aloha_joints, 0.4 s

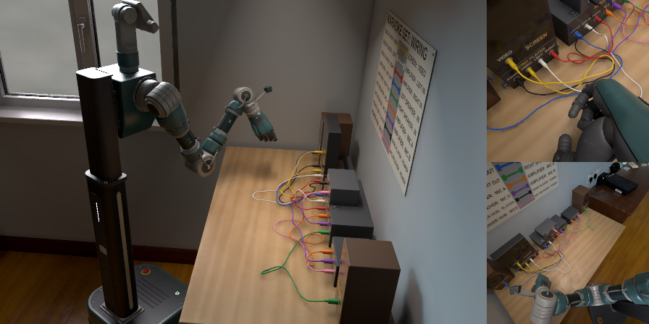R joints 25 2 7 114 -32 -115 105, 534 -303 957, 62 3 -78, -40 -85 -34, 13, tips 17 27 106, 18 67 107, 6 43 74, -10 40 66, -21 39 60. Torso joints 709. Base. Camera -944 -1343 1767, 69 56 -46, 64 -77 2
[0.434, 0.029, 0.118, 1.998, -0.554, -2.001, 1.826, 0.14, 0.017, 0.027, 0.106, 0.018, 0.067, 0.107, 0.006, 0.043, 0.074, -0.010, 0.040, 0.066, -0.021, 0.039, 0.060, 0.709, 0.000, 0.000, 0.000]

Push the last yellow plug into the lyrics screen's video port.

done
